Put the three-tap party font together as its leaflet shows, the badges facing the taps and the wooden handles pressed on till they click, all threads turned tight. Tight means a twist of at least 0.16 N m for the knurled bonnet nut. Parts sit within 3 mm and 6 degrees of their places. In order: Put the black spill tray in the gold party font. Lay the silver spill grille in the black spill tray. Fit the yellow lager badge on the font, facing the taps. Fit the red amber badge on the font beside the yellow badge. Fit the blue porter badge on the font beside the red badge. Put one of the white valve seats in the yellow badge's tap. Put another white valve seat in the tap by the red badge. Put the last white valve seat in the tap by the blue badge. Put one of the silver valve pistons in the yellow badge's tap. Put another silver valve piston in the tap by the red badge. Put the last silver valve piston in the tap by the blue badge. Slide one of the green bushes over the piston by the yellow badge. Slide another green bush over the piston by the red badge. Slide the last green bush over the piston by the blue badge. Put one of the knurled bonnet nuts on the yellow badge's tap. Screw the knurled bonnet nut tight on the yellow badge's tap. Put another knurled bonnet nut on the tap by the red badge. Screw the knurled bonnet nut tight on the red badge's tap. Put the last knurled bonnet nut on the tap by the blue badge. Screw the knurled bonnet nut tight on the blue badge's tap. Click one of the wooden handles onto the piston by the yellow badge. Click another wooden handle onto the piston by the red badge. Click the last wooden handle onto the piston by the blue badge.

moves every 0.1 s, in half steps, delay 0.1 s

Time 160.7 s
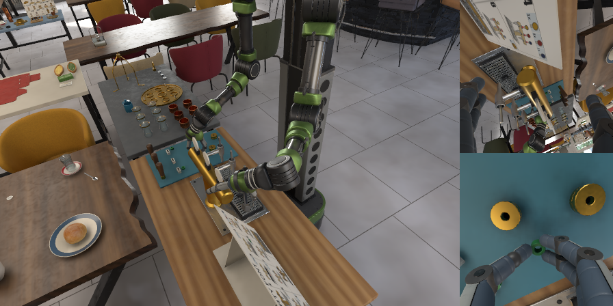C541 R435747534501600500600499505010t500486645i512513647m488514647e507664596 L484681402463584540407465489126t500575646i512426647m488426647e552653461

R507392492500482500500
R514376484500480500500
R521368471500478500500
R530368462501478497500
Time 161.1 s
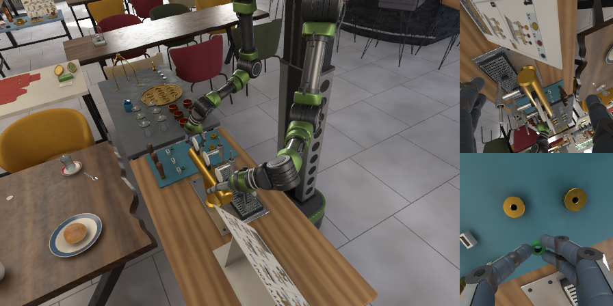C541 R436732532501600500599499513010t500486645i512513647m488514647e509664599 L484681402463584540407465489126t500575646i512426647m488426647e552653461

R538374451501476497500
R542380442501476497500
R550388431499476498500
R554396422499478498500
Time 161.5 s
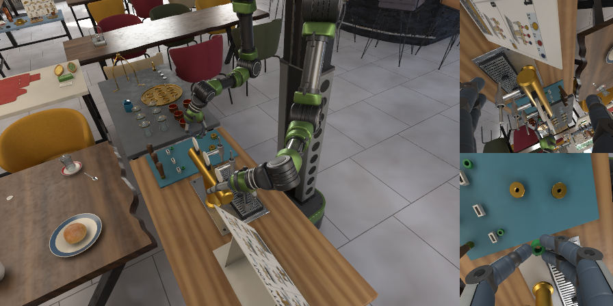C541 R441711524501600500596498526010t500486645i512513647m488514647e508664598 L484681402463584540407465489126t500575646i512426647m488426647e552653461

R561406414499478498500
R564414408501478497500
R569424403501476497500
R571432399501476497500
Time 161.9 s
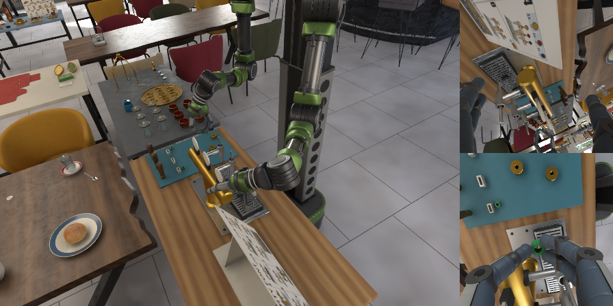C541 R451694510502600501592498539010t500486645i512513647m488514647e503664591 L484681402463584540407465489126t500575646i512426647m488426647e552653461

R574442396499476498500
R577450392499478498500
R578458389499478498500
R579466388499478498500
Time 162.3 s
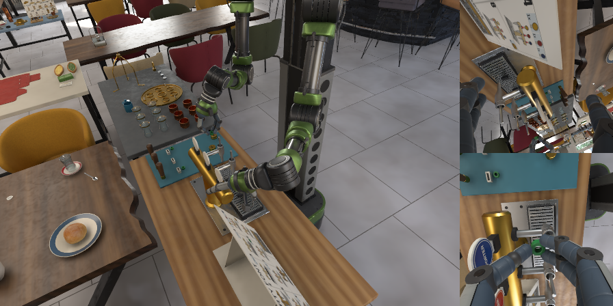C541 R463684492502600501586498551010t500486645i512513647m488514647e499663577 L484681401463584540407465489126t500575646i512426647m488426647e552653461

R579474388499478498500
R581482388499476498500
R581490388499476498500
R580500386499476498500
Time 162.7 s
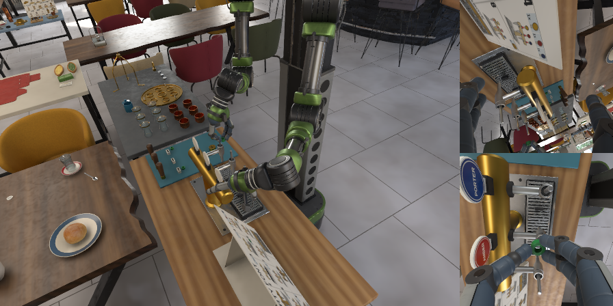C541 R476680473502600502578497562010t500486645i512513647m488514647e500659561 L484681401463584540407465489126t500575646i512426647m488426647e552653461

R579514388497478499500
R576528395497480499500
R559542419
R539546446
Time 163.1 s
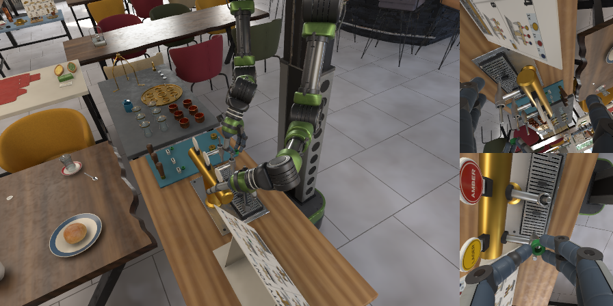C541 R489681453502600503569496572010t500486645i512513647m488514647e503652547 L484681401463584540407465489126t500575646i512426647m488426647e552653461

R520536474497498499500
hold
hold
hold
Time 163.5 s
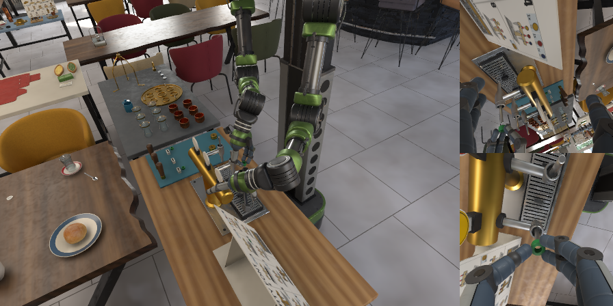C541 R495688446503600502567497574010t500486645i512513647m488514647e504650542 L484681401463584540407465489126t500575646i512426647m488426647e552653462

hold
hold
R503502501t500504499i500495498m500495498
R503504501
R503508501
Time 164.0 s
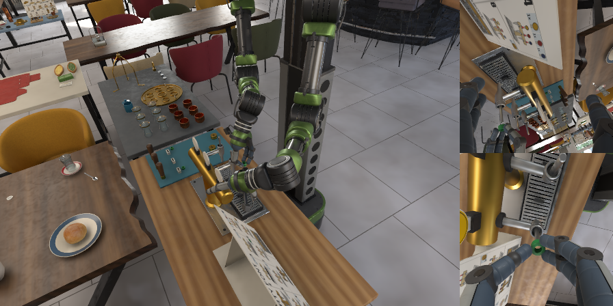C541 R495688446503600502567497574010t500486645i512513647m488514647e504650543 L484681401463584540407465489126t500575646i512426647m488426647e552653461

R501510502
R500514504502500499500
R500518504
R500530504
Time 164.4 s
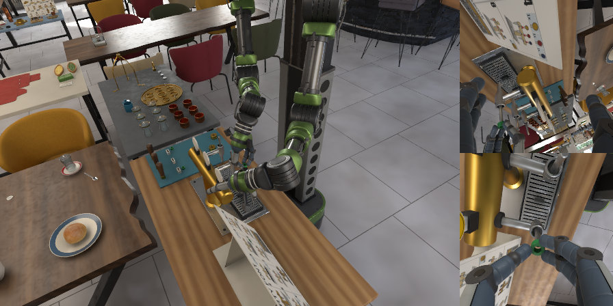C541 R495690445503600502567497574010t500485645i512512646m488513646e504650543 L484681401463584540407465489126t500575646i512426647m488426647e552653461

R501542502
R501550502
R502548504
R500538504
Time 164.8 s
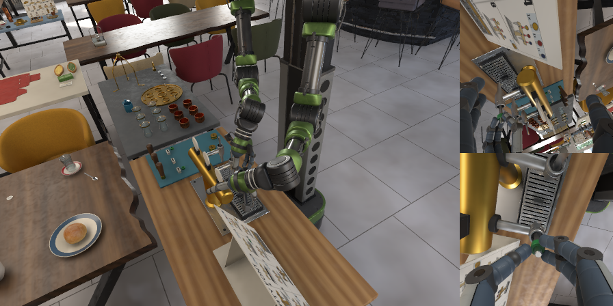C541 R495696445503600503567496574010t500485645i512512646m488513646e504650543 L484681401463584540407465489126t500575646i512426647m488426647e552653461

R500526504
hold
hold
R501500502
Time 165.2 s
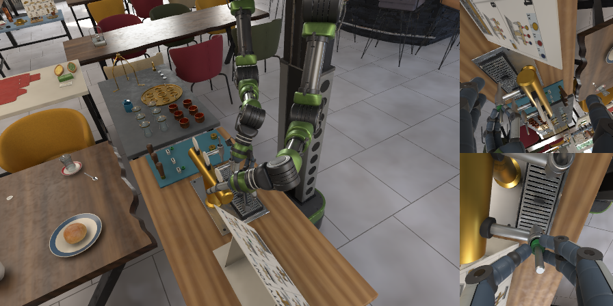C541 R495702446503600503567496574010t500485645i512512646m488513646e504650544 L484681401463584540407465489126t500575646i512426647m488426647e552653461

hold
hold
hold
R500500504
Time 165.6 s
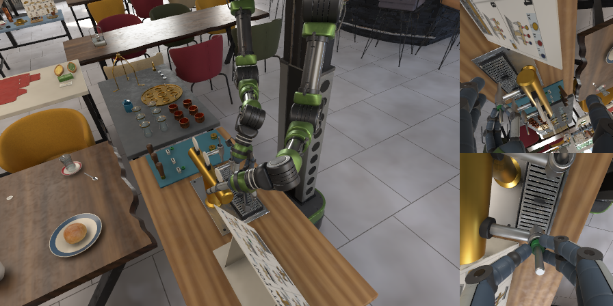C541 R495702445503600503567496574010t500485645i512512646m488513646e504650544 L484681402463584540407465489126t500575646i512426647m488426647e552653461

hold
hold
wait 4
R500498504
hold
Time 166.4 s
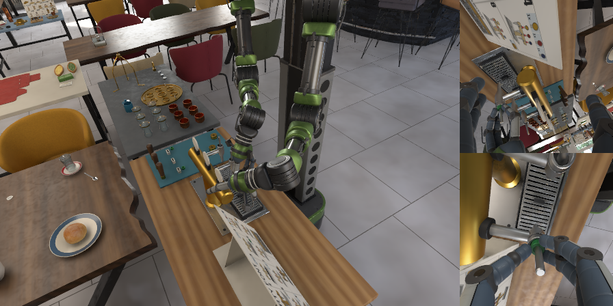C541 R495702446503600503567496574010t500485645i512512646m488513646e504651544 L484681401463584540407465489126t500575646i512426647m488426647e552653461

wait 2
Ri500498499m500497499
Rt500501500i500499500m500499500
Rt500499500i500501500m500501500
Rt500498500i500502500m500502500
Rt500497500i500504500m500504500
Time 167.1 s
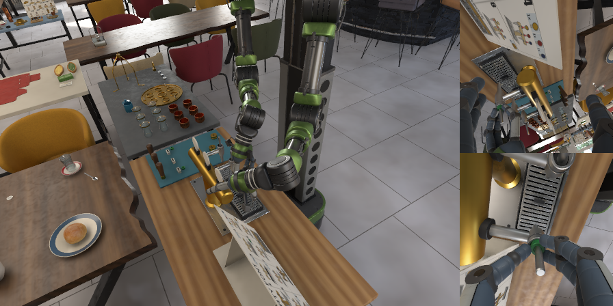C541 R495702446503600503567496574011t500484646i512513646m488514647e504651544 L484681401463584540407465489126t500575646i512426647m488426647e552653461

Rt500496500m500504500
Rt500497500i500504500
hold
hold
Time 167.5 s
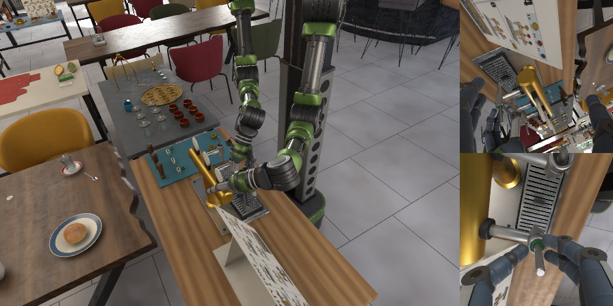C541 R495702446503600503567496574019t500480646i512517646m488518647e504651544 L484681401463584540407465489126t500575646i512426647m488426647e552653461

hold
R499476503
R499450503
R497414506498504501500
R490392516500508500500
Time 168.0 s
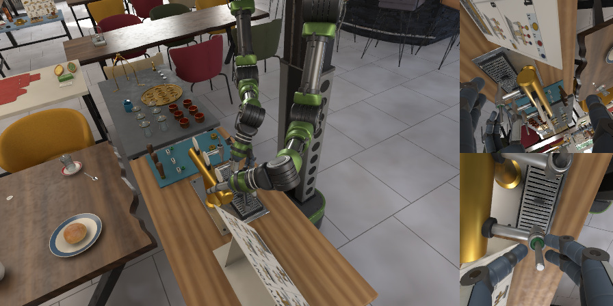C541 R495699446503600503567496574020t500480646i512518646m488518647e504651544 L484681401463584540407465489126t500575646i512426647m488426647e552653461

R471398544500516500500
R450420573500522500500
R431454597500526500500
R422478609501528502500
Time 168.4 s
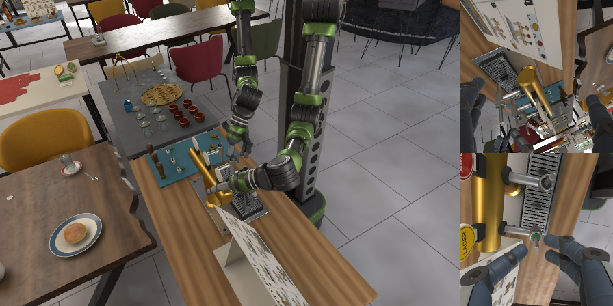C541 R491683451503600502573497569020t500480646i512518646m488518647e503652546 L484681401463584540407465489126t500575646i512426647m488426647e552653461

R417496613503530501500
R417508613503530501500
R416516612501530502500
R416522612501530502500
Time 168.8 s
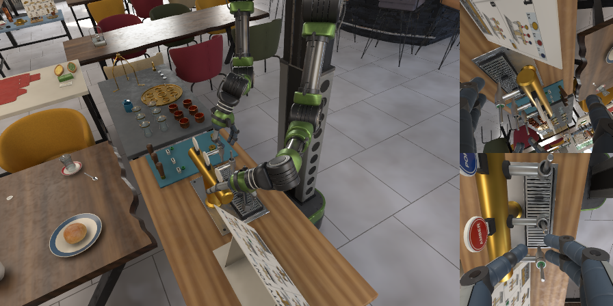C541 R479681467503600501582497557020t500480646i512518646m488518647e500657558 L484681402463584540407465489126t500575646i512426647m488426647e552653461

R416526612501530502500
R418530611501530502500
R417534609501530502500
R418536606501528502500
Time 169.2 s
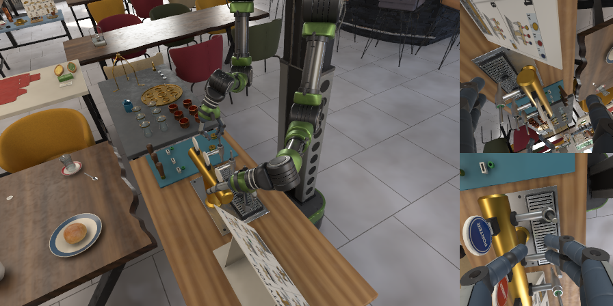C541 R463685487503600500592497540020t500480646i512518646m488518647e498662572 L484681401463584540407465489126t500575646i512426647m488426647e552653461

R418538606501528502500
R420542605501530502500
R419544603501530502500
R418548602501530502500
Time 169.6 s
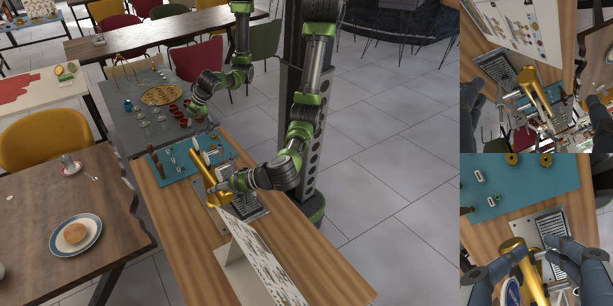C541 R451691503503600500596497526020t500480646i512518646m488518647e499664583 L484681402463584540407465489126t500575646i512426647m488426647e552653461

R417550600501530502500
R417554600501530502500
R418556597501528502500
R417560595501528502500
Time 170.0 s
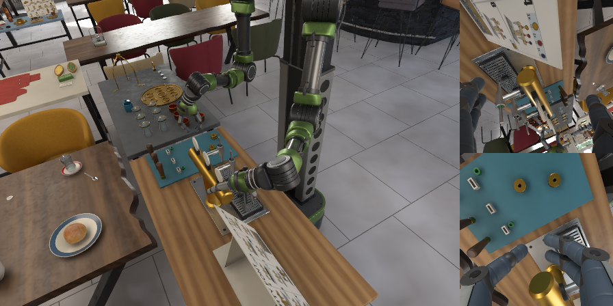C541 R435700521503600500600497507020t500480646i512518646m488518647e502664590 L484681402463584540407465489126t500575646i512426647m488426647e552653461

R418564593501530502500
R418566588501530502500
R417570584499530503500
R416576580499530503500
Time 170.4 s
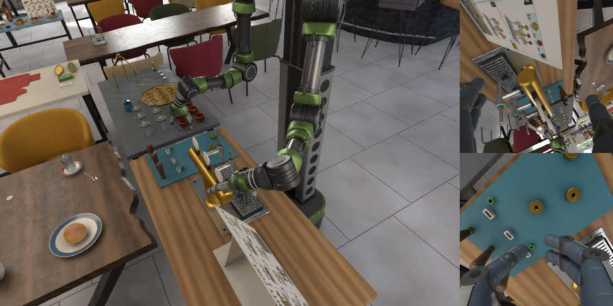C541 R421711537503600500599497489021t500480646i512518646m488518647e502664591 L484681402463584540407465489126t500575646i512426647m488426647e552653461

R417582575502528504500
R418590568502528504500
R422596554502526504500
R427602543501524502500
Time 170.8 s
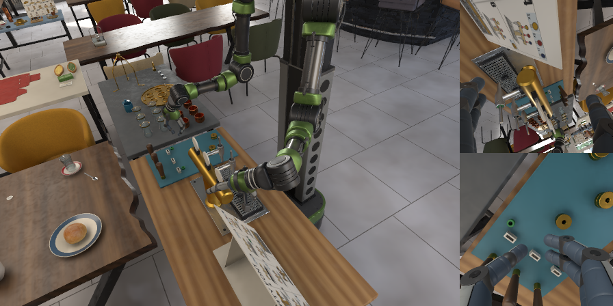C541 R407724549502600499596498473021t500480646i512518646m488518647e497664589 L484681402463584540407465489126t500575646i512426647m488426647e552653461

R441592524501516502500
R457574509
R476546501
hold
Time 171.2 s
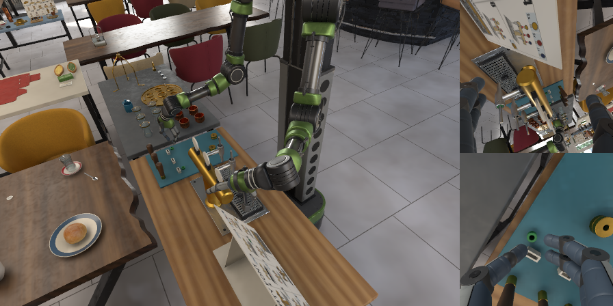C541 R396740555502600499593498463021t500480646i512518646m488518647e487662585 L484681402463584540407465489126t500575646i512426647m488426647e552653461

hold
hold
hold
hold
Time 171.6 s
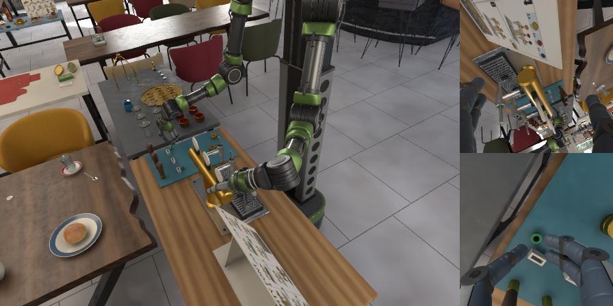C541 R394743555501600500593499462021t500480646i512518646m488518647e485662584 L484681402463584540407465489126t500575646i512426647m488426647e552653461

hold
hold
R500500500
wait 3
R500510500
R500524500
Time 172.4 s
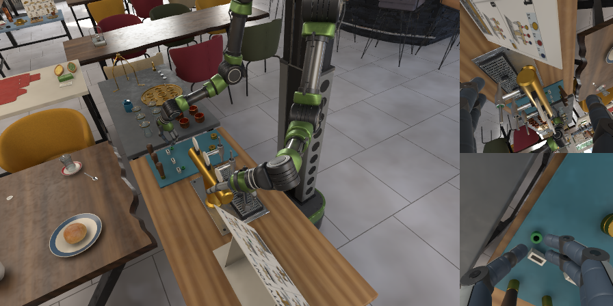C541 R394743554501600500593499462021t500480646i512518646m488518647e485662584 L484681402463584540407465489126t500575646i512426647m488426647e552653461

R500536500
R501542502
R501536502
R501528502
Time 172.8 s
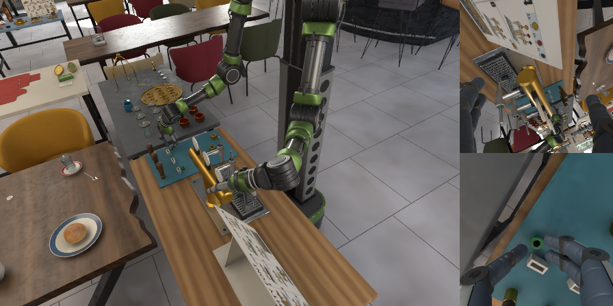C541 R394749554501600500593498462021t500480646i512518646m488518647e483661583 L484681402463584540407465489126t500575646i512426647m488426647e552653461

hold
hold
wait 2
Rt500506500i500495500m500495500
hold
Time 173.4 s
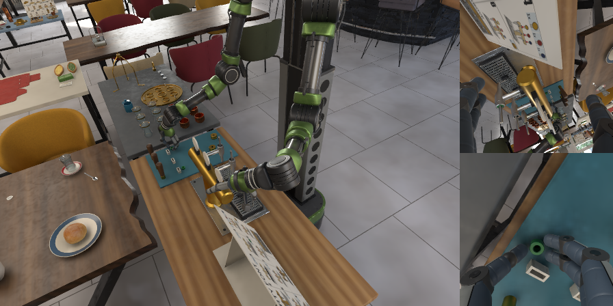C541 R394752554501600500593499462021t500480646i512518646m488518647e481661582 L484681402463584540407465489126t500575646i512426647m488426647e552653461

Rt500506500i500495500m500495500
Rt500506500i500495500m500495500
Rt500502500i500499500m500499500
Rt500505498i500497499m500497499
Rt500506497i500495498m500496498
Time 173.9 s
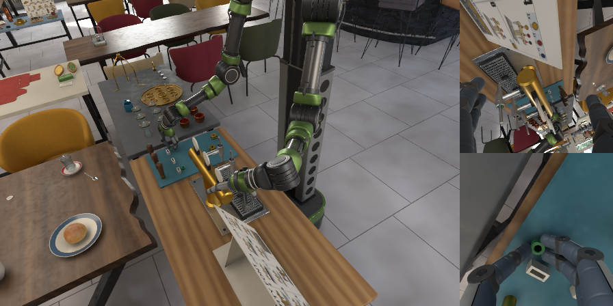C541 R394752554501600500593499462011t500485647i512514647m488514647e481661582 L484681402463584540407465489126t500575646i512426647m488426647e552653461

Rt500506497
R501496502t500507497i500494498m500494498
R501488502
R501478502
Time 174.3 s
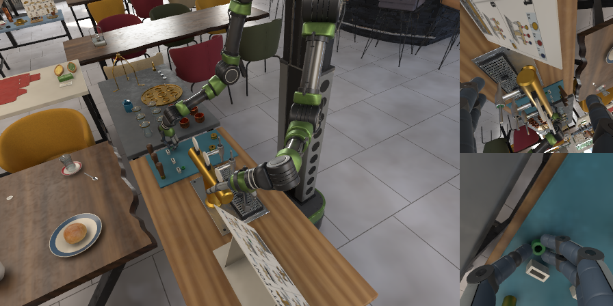C541 R394752554501600500593499462010t500487645i512514647m488513647e481661582 L484681402463584540407465489126t500575646i512426647m488426647e552653461

R501470502
R503472501
hold
hold
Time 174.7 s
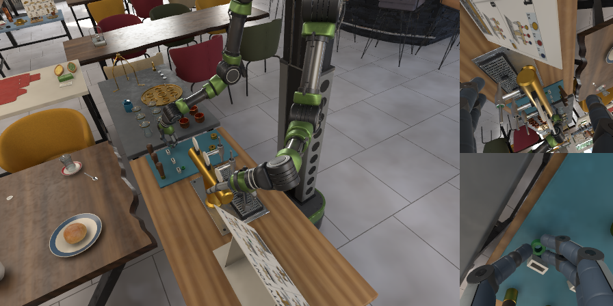C541 R394748554501600500593499462009t500487645i512514647m488513647e483661583 L484681402463584540407465489126t500575646i512426647m488426647e552653461

hold
hold
R508466494500494500500
R518432484500486500500
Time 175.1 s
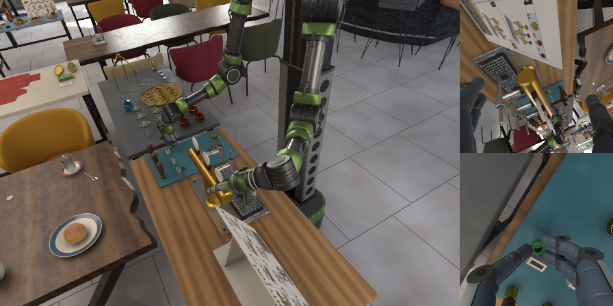C541 R394747554501600500593499463009t500487645i512514647m488513647e483661583 L484681402463584540407465489126t500575646i512426647m488426647e552653461

R537404467500478500500
R554396452501472497500
R567398438501470497500
R574402430501468497500
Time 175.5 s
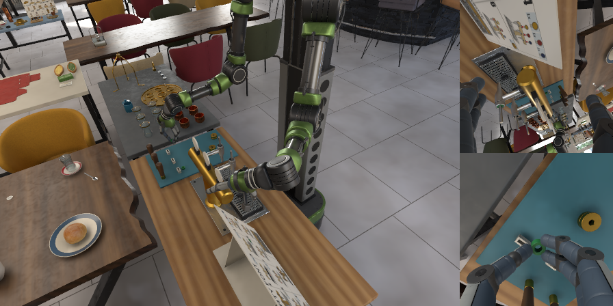C541 R400732548501600500597499474009t500487645i512514647m488513647e490663585 L484681402463584540407465489126t500575646i512426647m488426647e552653461

R581408426500468496500
R584412422500470496500
R586416419500470496500
R588420418500470496500
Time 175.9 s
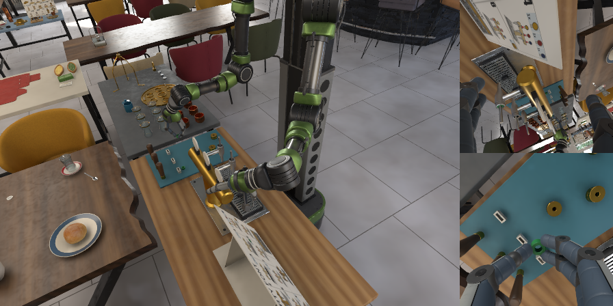C541 R414716535503600501600498492009t500487645i512514647m488513647e497664587 L484681402463584540407465489126t500575646i512426647m488426647e552653461

R590424417500468496500
R591428414501468497500t500506498i500493497
R592430413501468497500
R592432413500470496500
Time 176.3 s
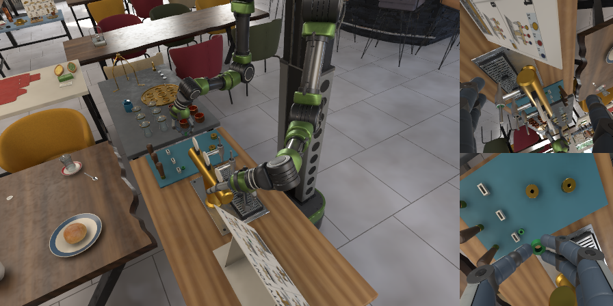C541 R429704521503600503599496510009t500487645i512514647m488513647e499664587 L484681402463584540407465489126t500575646i512426647m488426647e552653461

R594434412500470496500
R595438410500470496500
R597442409500470496500
R597444409500468496500
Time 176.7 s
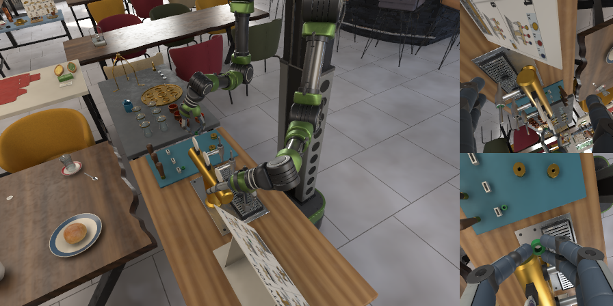C541 R444693506504600504596495528009t500486646i512513646m488513647e498663582 L484681402463584540407465489126t500575646i512426647m488426647e552653461

R598448408501468497500
R598452408501470497500
R600460407501470497500
R600468407500470496500
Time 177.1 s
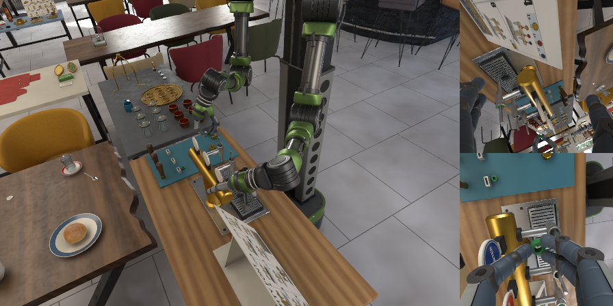C541 R461684490504600505589494545009t500486646i512513646m488513647e497662572 L484681401463584540407465489126t500575646i512426647m488426647e552653461

R602484406500470496500
R598502411498472496500
R577526431
R549540456
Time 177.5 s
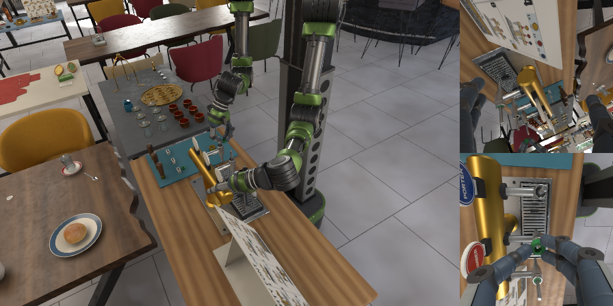C541 R477683474505600507580492559009t500486646i512513646m488513647e499659561 L484681401463584540407465489126t500575646i512426647m488426647e552653461

R524536481
hold
hold
hold
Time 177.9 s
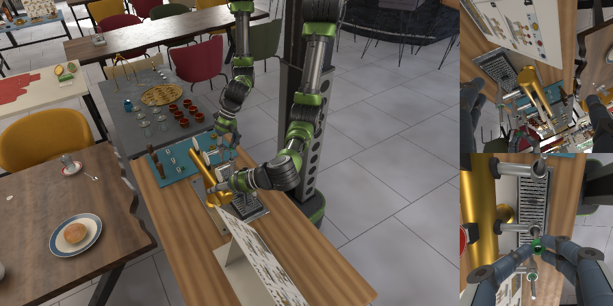C541 R482688469505600506579492561009t500486646i512513646m488513647e501658559 L484681402463584540407465489126t500575646i512426647m488426647e552653461

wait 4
R500498504
hold
hold
R502498504
hold
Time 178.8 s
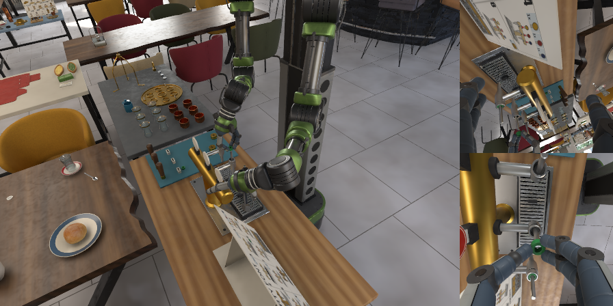C541 R482688470506600506579492561009t500486646i512513646m488513647e501658559 L484681401463584540407465489126t500575646i512426647m488426647e552653461

hold
R502500504498498501500
R503504505496498502500
R501508506
R500512504
R500514504498500501500
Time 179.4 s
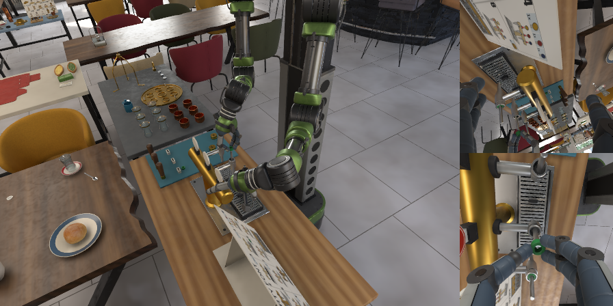C541 R482689470505600505579493561009t500486646i512513646m488513647e501658560 L484681401463584540407465489126t500575646i512426647m488426647e552653461

R501518502
R502530504
R501542502
R500550504
